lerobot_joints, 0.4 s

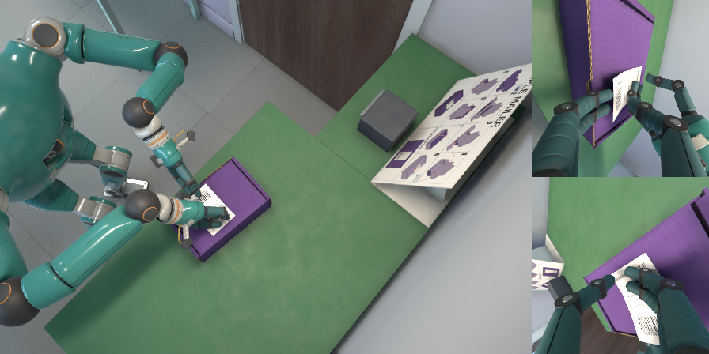R joints 137 71 -92 101 -95 59 45, 658 -139 95, 55 19 -81, -77 -27 -58, 13, tips 0 -16 145, 12 14 147, -12 15 147. L joints 101 34 -39 110 -132 86 43, 579 -82 108, 58 -50 -64, 53 -37 76, 21, tips 0 19 145, 12 -18 147, -12 -22 146. Torso joints 300. Base. Camera 864 -358 1159, -10 31 -95, 98 20 -4
{"right_j1.pos": 136.9, "right_j2.pos": 71.1, "right_j3.pos": -91.6, "right_j4.pos": 100.6, "right_j5.pos": -95.3, "right_j6.pos": 59.5, "right_j7.pos": 45.0, "right_grip.pos": 11, "right_thumb_x.pos": 0.0, "right_thumb_y.pos": -15.8, "right_thumb_z.pos": 145.3, "right_index_x.pos": 11.5, "right_index_y.pos": 14.1, "right_index_z.pos": 146.5, "right_middle_x.pos": -11.5, "right_middle_y.pos": 15.1, "right_middle_z.pos": 146.6, "left_j1.pos": 101.4, "left_j2.pos": 34.5, "left_j3.pos": -38.7, "left_j4.pos": 109.6, "left_j5.pos": -132.1, "left_j6.pos": 85.9, "left_j7.pos": 42.5, "left_grip.pos": 17, "left_thumb_x.pos": 0.0, "left_thumb_y.pos": 18.8, "left_thumb_z.pos": 145.4, "left_index_x.pos": 11.5, "left_index_y.pos": -17.8, "left_index_z.pos": 146.6, "left_middle_x.pos": -11.5, "left_middle_y.pos": -21.6, "left_middle_z.pos": 146.2, "t1.pos": 300.3, "forward.pos": 0.0, "left.pos": 0.0, "turn_left.pos": 0.0}

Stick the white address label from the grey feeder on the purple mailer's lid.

{"right_j1.pos": 136.3, "right_j2.pos": 71.0, "right_j3.pos": -91.9, "right_j4.pos": 100.5, "right_j5.pos": -95.6, "right_j6.pos": 59.1, "right_j7.pos": 45.0, "right_grip.pos": 17, "right_thumb_x.pos": 0.0, "right_thumb_y.pos": -16.1, "right_thumb_z.pos": 145.3, "right_index_x.pos": 11.5, "right_index_y.pos": 24.1, "right_index_z.pos": 149.5, "right_middle_x.pos": -11.5, "right_middle_y.pos": 20.7, "right_middle_z.pos": 148.2, "left_j1.pos": 101.5, "left_j2.pos": 34.5, "left_j3.pos": -38.7, "left_j4.pos": 109.2, "left_j5.pos": -131.5, "left_j6.pos": 85.9, "left_j7.pos": 42.0, "left_grip.pos": 15, "left_thumb_x.pos": 0.0, "left_thumb_y.pos": 18.3, "left_thumb_z.pos": 145.4, "left_index_x.pos": 11.5, "left_index_y.pos": -18.5, "left_index_z.pos": 146.7, "left_middle_x.pos": -11.5, "left_middle_y.pos": -17.8, "left_middle_z.pos": 146.3, "t1.pos": 300.1, "forward.pos": 0.1, "left.pos": 0.1, "turn_left.pos": 0.0}
